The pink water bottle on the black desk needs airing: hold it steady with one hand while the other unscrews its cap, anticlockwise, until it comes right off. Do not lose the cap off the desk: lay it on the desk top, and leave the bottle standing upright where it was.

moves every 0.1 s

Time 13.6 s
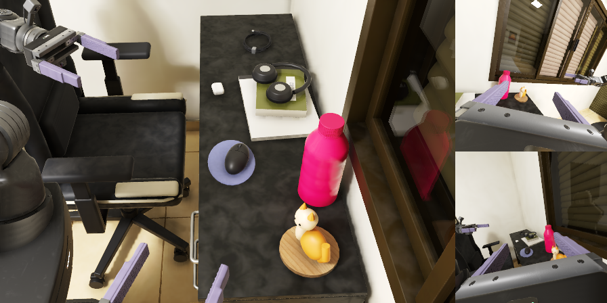C545 R482640335534507594594495467110e395585252 L431640450587507451451496413110e320614420

hold
L506498498502500503500
L515496495504500508500
L528496493506500513500
L540497491508500516500
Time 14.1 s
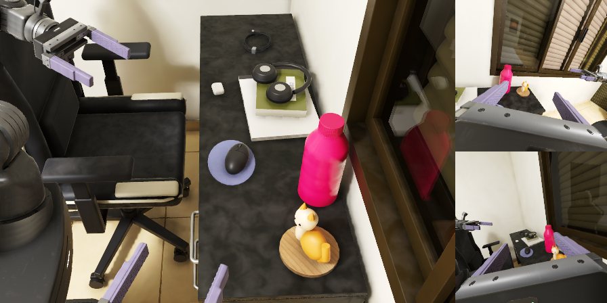C545 R482640335534507594594494467110e394585252 L440639448585523452452495412110e324606420

L548502492510499518500e529463510
L552508494510498518500e535463515
L554513496509498516500e542464519
L554517498509498514500e547467520
L553520499508498511500
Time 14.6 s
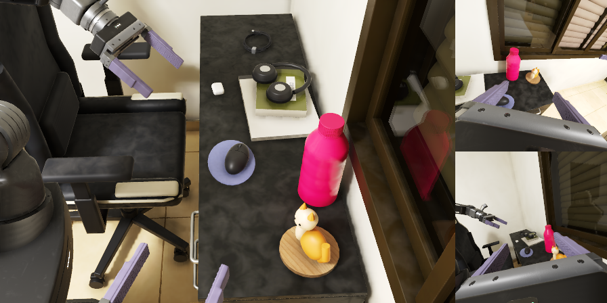C545 R482640335534507594594495467110e394585252 L469646445573556461455497411110e346585429

L551523500507497508500
L550526501505496505500
L550527502504496503500
L550529502503496501500
L549530501502496499500
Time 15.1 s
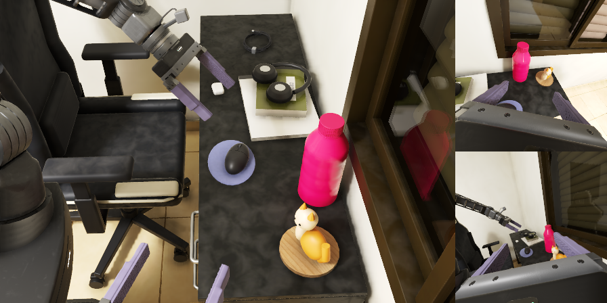C545 R482641335534507594594495467110e394585252 L497661444570565469460500409110e379575437

L545528501501496497500
L541525501500495495500
L539524501500494493500e563504482
L540525501498494491500
L540526500497494489500
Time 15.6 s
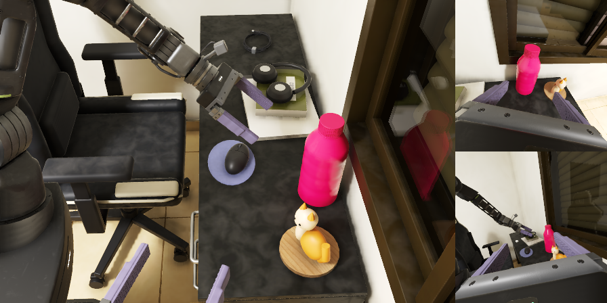C545 R482641335534507594594495467110e394585252 L521676443578556474467501405110e416576428

L535522499497495489500
R499499500 L528517499497495490500
L521512498497496491500
L514507499498497493500
L506503500
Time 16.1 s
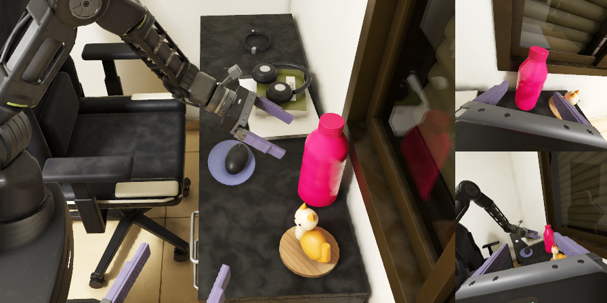C545 R483641335534507594594495467110e394585253 L533685442587543476474500403110e435586427

L501500501
hold
hold
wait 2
L499498500
hold
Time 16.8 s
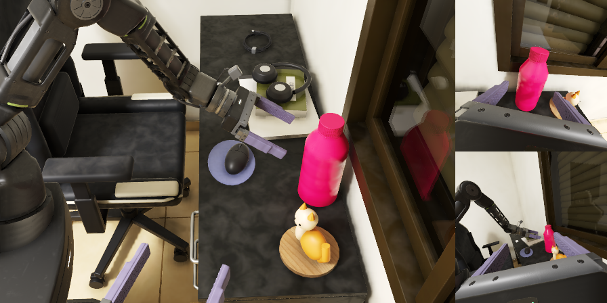C545 R482640335534507594594495467110e395585252 L533685442587543477474500403110e436587427

hold
L500500499
L508506496
L518513494499500499500
L526518492
L531522491
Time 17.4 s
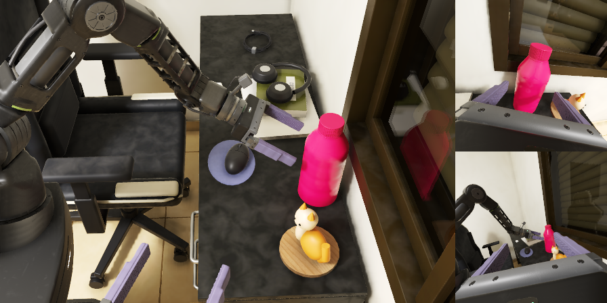C545 R483641335534507594594495467110e395585252 L541690439588542476474499403110e443592426

L532523490e527527491
L530523491e524527491
L526520493e519524493
L522516495500499500480
L517510495
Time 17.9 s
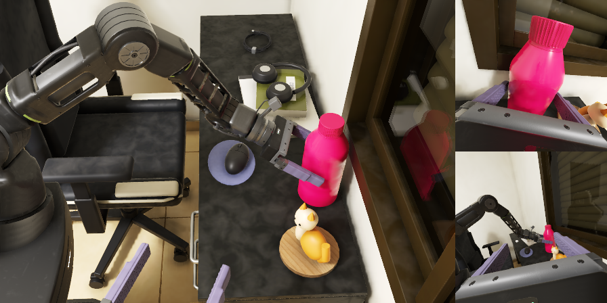C545 R483641335534507594594495467110e395585252 L557702435588542476474499403110e455606422

L511506497
L505503499
hold
L499499499
hold
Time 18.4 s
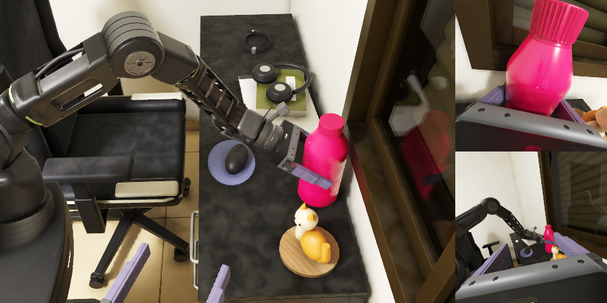C545 R482641335534507594594495467110e395585252 L560704434588542477474499403099e456609422

hold
hold
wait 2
R503502511492499501500 L499493501
R508505525484499502500 L496486501
R511507538477498503500e506479533 L488482503501501500500
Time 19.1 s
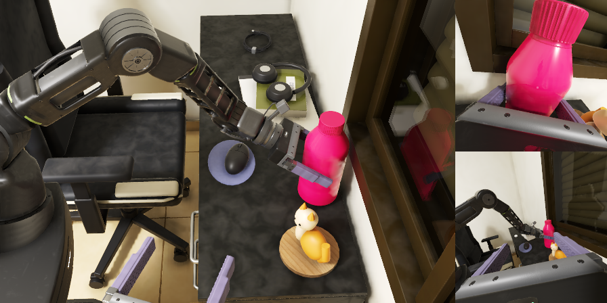C545 R484641338532515593595493468110e396580259 L560702434588542477475499403099e455607422

R514508546471497503500 L479481502501502499500
R516507549470498502500 L469486498502503497500
R516505550471498501500 L459493494504505495500
R515504549472498501500 L455497487506507494500e491488501
R515504550473498501500 L455500482507508494500
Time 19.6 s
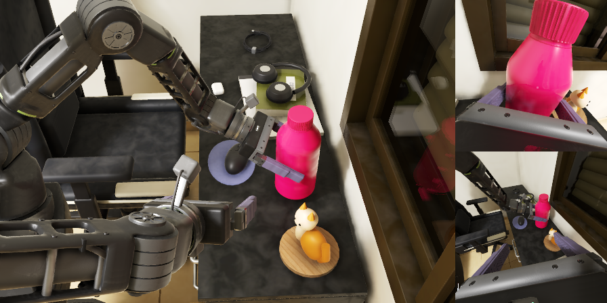C545 R494646367525567570597483481110e404569287 L542696432589538473468508406099e448597423

R514504549474498500500e512496587 L458501477507508494500
R513506549476498500500e510507590 L462501476507508494500
R512507549478499501500 L468500476506507495500
R511510548480499501500 L474500477504505497500e495496502
R508513543483499501500 L481500479502503498500e493496506
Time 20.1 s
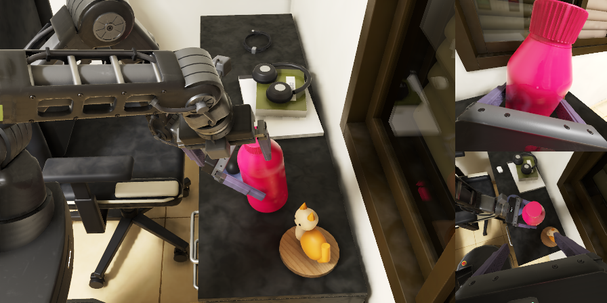C545 R501649392521590537598480492110e412575333 L523697421588533467459521411099e445593423

R506514537486500501500 L485499482502502499500e495497504
R504512527490500500500 L489498485
R501509518494500500500 L493499489
R500504508 L496499493
R500501502 L498499497500501499500
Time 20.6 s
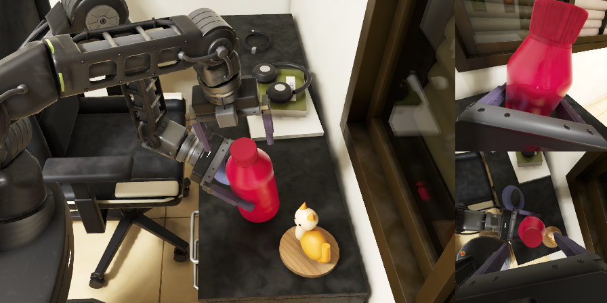C545 R504656408519597517598482497110e419588350 L517697413588533466457524413099e443592424

hold
R499499499 L500499500500500500500
hold
L499498499
hold
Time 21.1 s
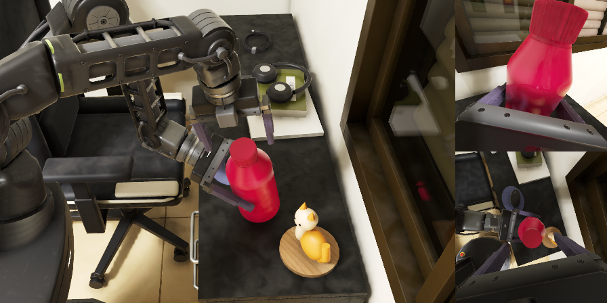C545 R504656408519597518598481497110e419588350 L517697413588533465457524413099e443592424

hold
R499498498 L499499498
R498498498
hold
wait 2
R501506500500500500460
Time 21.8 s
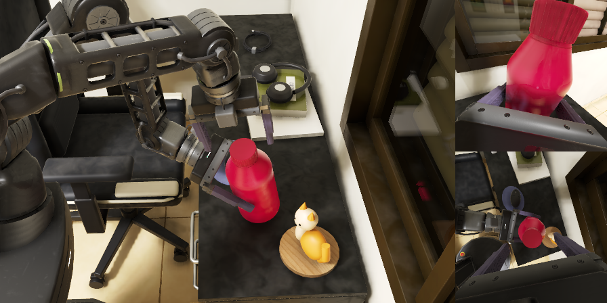C545 R503656408519597518598481497110e419588350 L517697413588533465457524413099e443592424

R503514501
R504518502
R503518502
R502514502
R501510501
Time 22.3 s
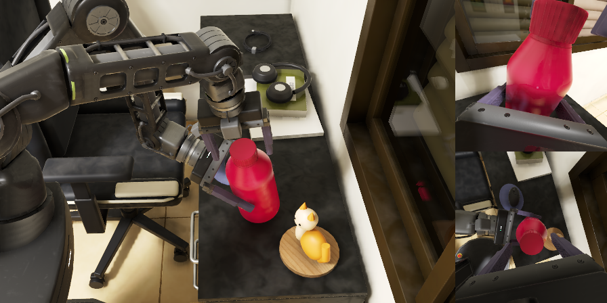C545 R506665410519597518598482497091e421591352 L517697413588533465457524413099e443592424

R500505500
hold
hold
R499499499500499500460
R499499499500499500460
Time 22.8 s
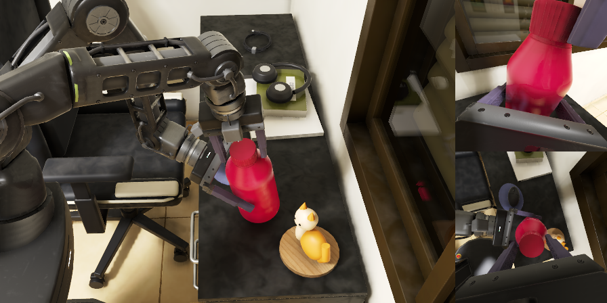C545 R506667410519597518598482497070e422592353 L517697413588533465457524413099e443592424

R499499499500500500460
hold
hold
R499499499500500500460
R499499499500500500460
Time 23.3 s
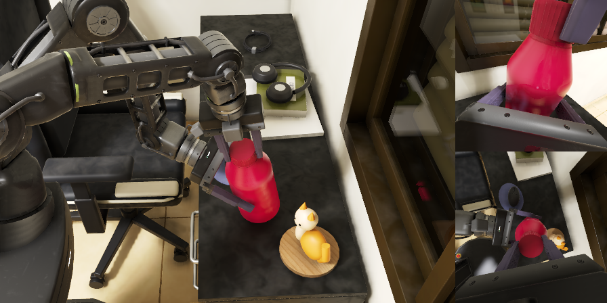C545 R506667410519597518598482497052e422592353 L517697413588533465457524413099e443592424

R498499499500500500490
R498499499500500500490
R498499499501500500490
hold
hold
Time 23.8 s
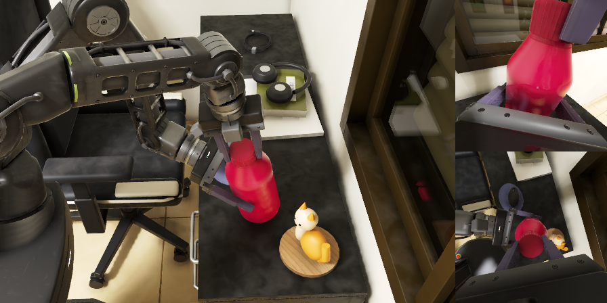C545 R506666410519597518598481497052e422591352 L517697413588533465457525413099e443592424

R499499499
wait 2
R499499499498492499500
R498499499496482497500
R498499498495472495500
R498499498493463494500
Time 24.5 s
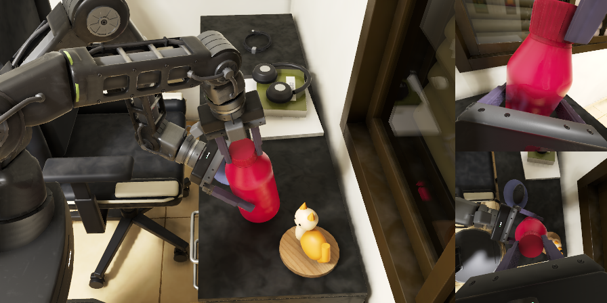C545 R506666410519597518595477521052e422591351 L517697413589532467458524412099e443592423

R499499499491455492500
R499499499491450491500
R498499499490448491500
R498499498490448491500e507499493
R498499498490448492500
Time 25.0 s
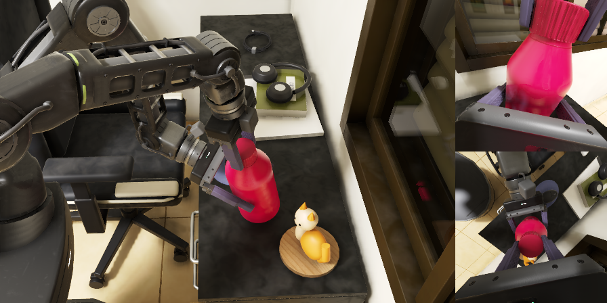C545 R506666410520596518533477591052e426589347 L517697413588532465457524413099e443592424

R498499499490448492500
R498499498490448491500
R498499498490448491500
R498499498490448492500 L500499499
R498499498489448492500
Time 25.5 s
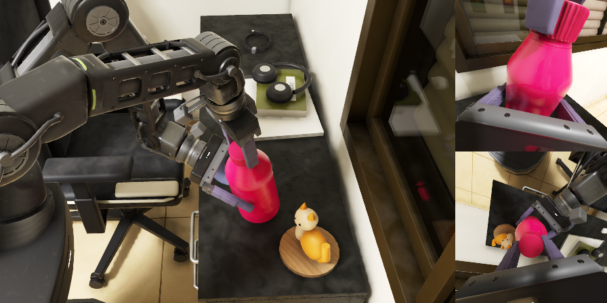C545 R506666410520596518446495584052e430588341 L517697413588533465457524413099e443592424

R498499498489448491500
R498499498490448491500e508501495
R498499498490448492500
R498499498489448491500
R498499498489448491500
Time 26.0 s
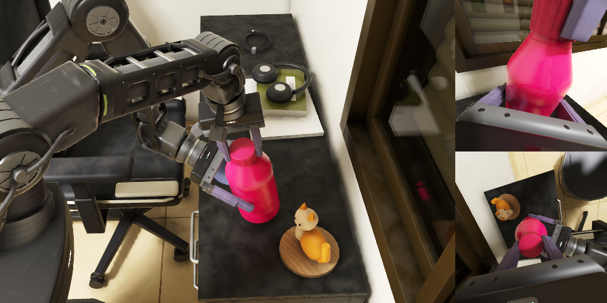C545 R506666410519596518402520498052e434588337 L517697413588533465457524413099e443592424

R498499498489448491500
R498499498490448491500
R498499498490448491500
R498499498489449491500
R499499498489449491500
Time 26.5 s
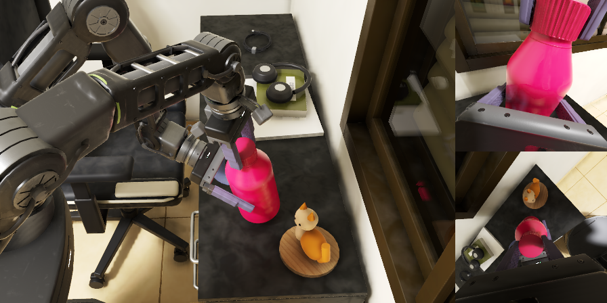C545 R506666410519596518465524410052e439589333 L517697413588532465457524413099e443592424

R499499498490448491500
R499499498490449491500e506503496
R498499498492459492500
R498498499495471495500
R498495498497485497500
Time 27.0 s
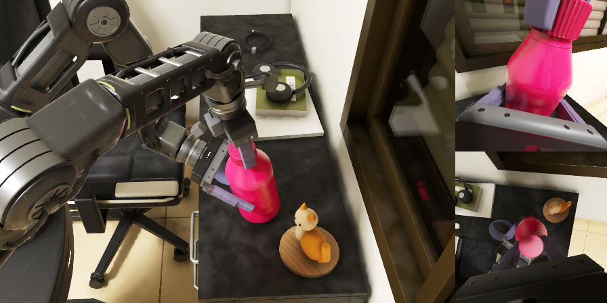C545 R506666410519597518542509410052e442590330 L517697413588533465457524413099e443592424

R498493498
R498494498
R499497499500500500500
R499499499
hold
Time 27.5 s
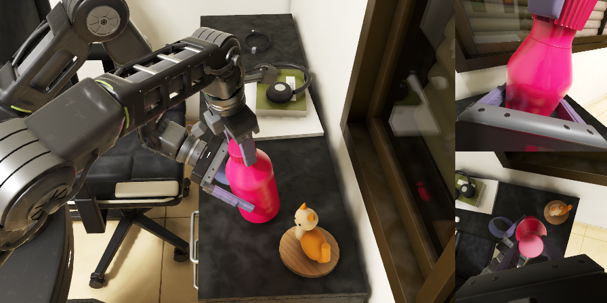C545 R505664409519597518550506413052e442590330 L517697413588533465457524413099e443592424

R499498498
R497489497
R495482494 L500499500
R494487487 L503499504
R493499479500500501500 L507499510
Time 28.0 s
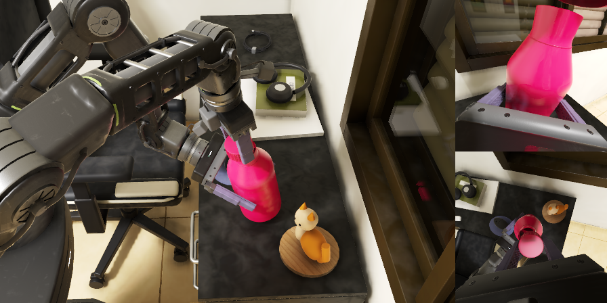C545 R503659405519597518550506413052e440587327 L519697414588533465457524413099e444592424

R493513472499500502500 L512499516499498501500
R492527468497500503500 L518498521497497502500
R492538471496500504500 L526497524495496503500
R493543477495500505500 L531497525494494504500
R494547481494500506500 L535497523494493505500
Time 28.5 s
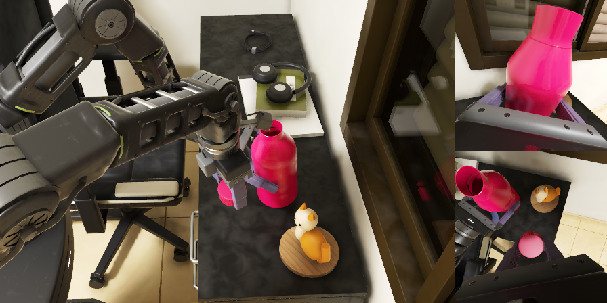C545 R500678391511599511549504413052e441585319 L533696427588535469462514409099e445595427

R495549484494500506500 L537497521494492506500
R496549487495500506500e514519512 L538497517494492506500
R496548490495500505500 L537498512495493505500
R496549492496500504500 L533500507496494504500e512512494
R497548494497500503500 L529502503497496502500e513513493
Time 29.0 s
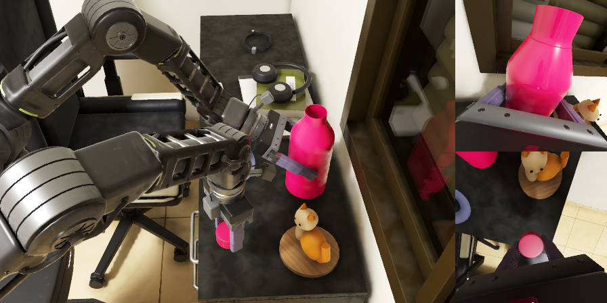C545 R498706385501600501549501413052e450596326 L553697435588541475473501404099e449600425

R498544495 L523506499499498501500
R498539497500500500500 L517509497499498501500
R498531498500500500500 L510511497
R499525498 L504511497
R499518499 L501509498
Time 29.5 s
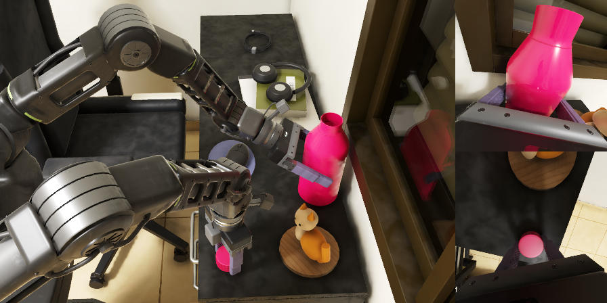C545 R497725384500600500549500413052e455607330 L560703434588542477475499403099e454607424

R500511500 L500506499
R500505499 L499502499
hold
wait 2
R499500499500500500524 L499500499500500500511
hold
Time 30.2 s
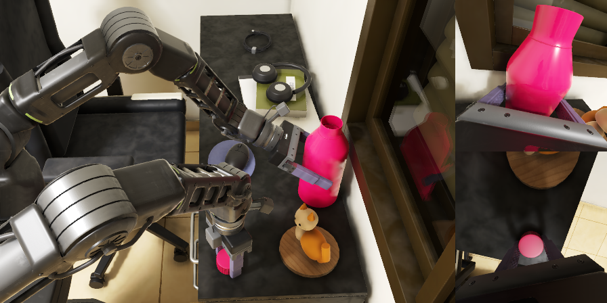C545 R498727384500600500549500413052e456608331 L561704434588542477475499403099e455608424

hold
hold
hold
hold
L499498499
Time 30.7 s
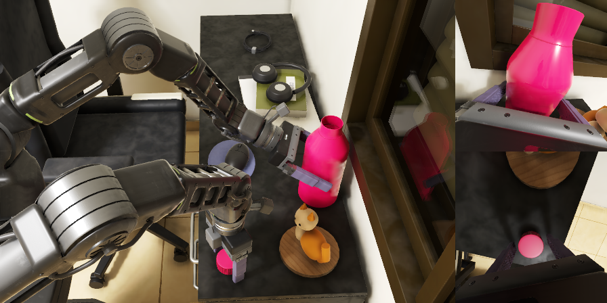C545 R498728384500600500549500413076e456609331 L560704434588542477475499403110e455609424

hold
R499492500 L494496500
R499480500 L486492502
R499468499 L476487505
R499458499 L467483508
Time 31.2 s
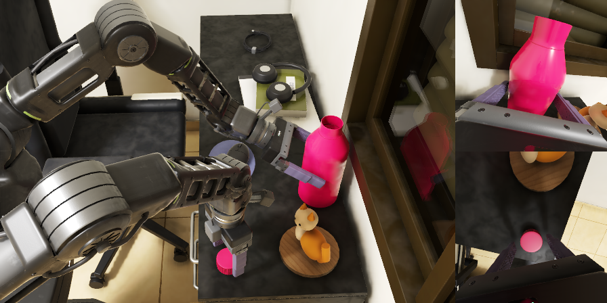C545 R498720385500600500549500413076e454604329 L555701435588542477475499403110e452604425

R499455499500500500534 L463481509
R499459499 L462482509e480478505
R499467499 L465484508
R499474499 L470485507
R499482499 L475487506
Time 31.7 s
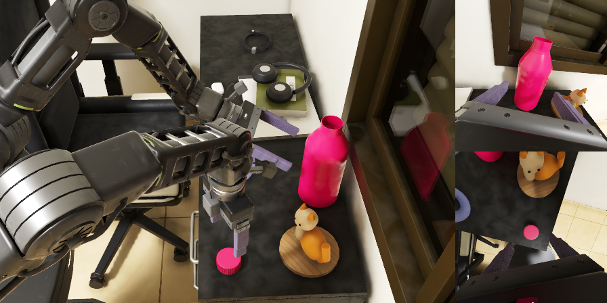C545 R497699384500600500549500413091e449595324 L535692440588542477475499403110e440592429

L480490504500501500500
L487493502
hold
hold
R499499499
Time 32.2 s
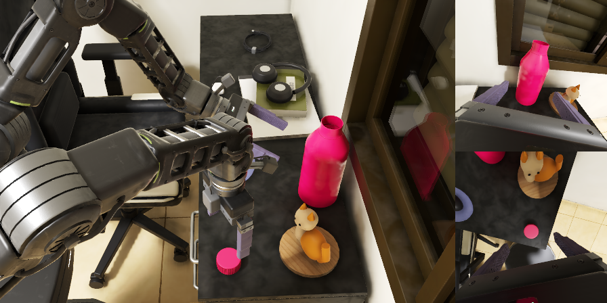C545 R497698384500600500549500413110e449595324 L530690442588542476474499403110e436588430

hold
hold
hold
hold
hold
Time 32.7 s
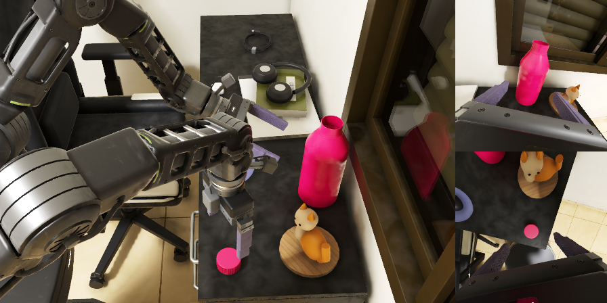C545 R497698384500600500549500413110e449595324 L530690442588542476474499403110e436588430

hold
hold
hold
hold
hold
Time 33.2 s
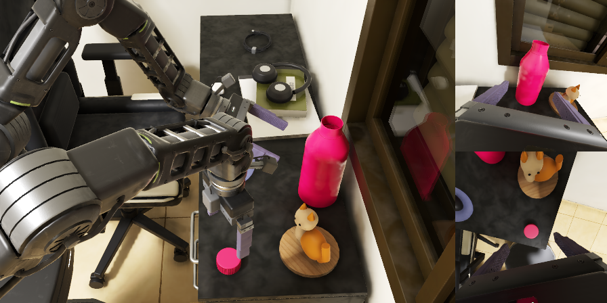C545 R497698384500600500549500413110e449595324 L530690442588542476474499403110e436588430

done
